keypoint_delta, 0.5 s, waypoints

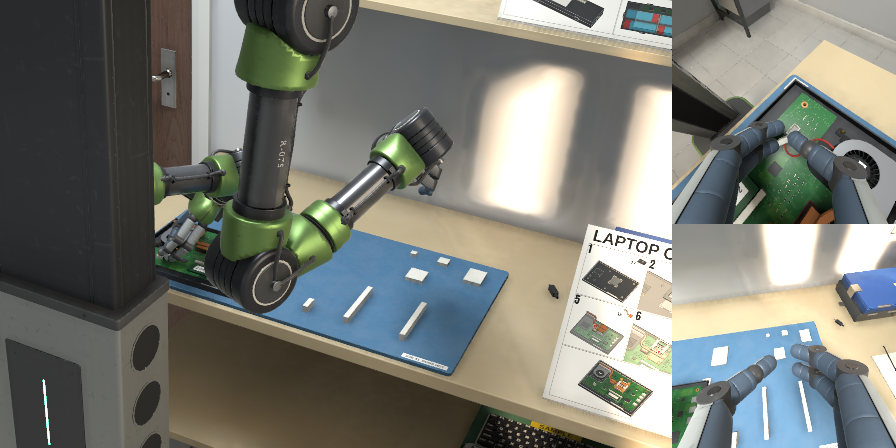R 194 733 1546, 37 68 63, 88 -3 -48, 15, tips 0 -17 146, 12 16 146, -12 15 147. L -259 964 1648, -58 78 -25, -24 13 96, 6, tips 0 13 146, 12 -8 147, -12 -12 147. Base. Camera 1854, 3 47 88, 100 -7 0

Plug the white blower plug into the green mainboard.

R500500500496500502504500498t500500500i500500501m500500500 L499501500502499495499500506t500491497i500505498m500509497 B500500500
